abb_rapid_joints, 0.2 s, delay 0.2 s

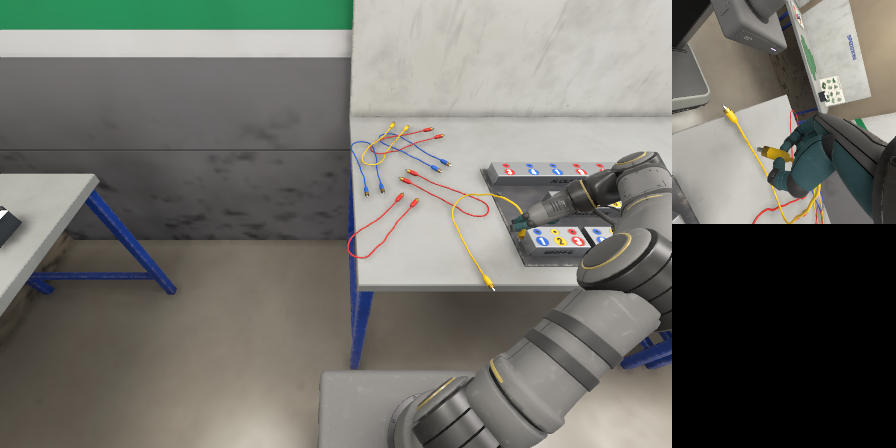R joints 57 47 22 62 21 95 -151, 446 -248 122, 32 10 -94, -23 97 2, 3, tips 14 26 90, 15 47 92, 5 37 53. Torso joints 523. Base. Head 0 50. Camera 17 158 651, 64 0 -77, 0 -100 0
MoveAbsJ [57.4,47.1,21.5,62.4,20.6,94.9,-151.0], vmax, fine, tool0;
g_MoveTo 3.0;
Set_thumb [14.2,26.4,90.2];
Set_index [15.4,46.8,92.1];
Set_middle [5.2,37.3,53.5];
Set_torso [523.1];
Set_base [0.0,0.0,0.0];
Set_head [0.0,50.0];

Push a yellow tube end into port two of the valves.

MoveAbsJ [69.1,50.2,24.8,63.4,36.1,76.6,-157.8], vmax, fine, tool0;
g_MoveTo 0.0;
Set_thumb [15.4,37.4,84.8];
Set_index [17.9,35.5,84.8];
Set_middle [5.2,37.3,54.1];
Set_base [0.0,-0.1,0.0];
